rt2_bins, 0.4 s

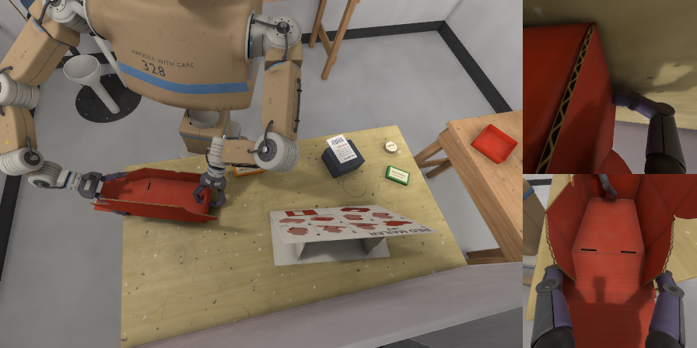R 383 -184 38, -8 82 -57, 100 10 0, 126, tips 0 -74 146, 0 74 146. L 373 101 9, 61 -16 -78, 3 98 -18, 5, tips 0 10 129, 0 -12 127. Base. Camera 595 296 889, -40 -2 -91, -16 99 5

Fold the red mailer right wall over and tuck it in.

0 127 130 131 122 127 127 57 128 137 131 128 111 131 128 128 128 128 128 128 255 128 128 128 128 128 128 128 128 128
